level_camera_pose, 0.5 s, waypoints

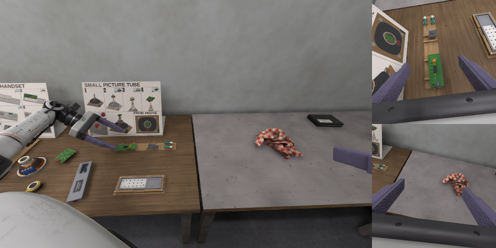R 327 177 147, -10 54 84, 99 -1 12, 128. L -338 466 468, 77 64 4, 5 0 -100, 107. Base. Head 27 39. Camera 548, 0 63 78, 100 0 0
R582544287490554584599499512128 L416616367577564504505500400107 B500500500 E500500

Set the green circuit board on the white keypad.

L422623367579561504505500400067 E501500
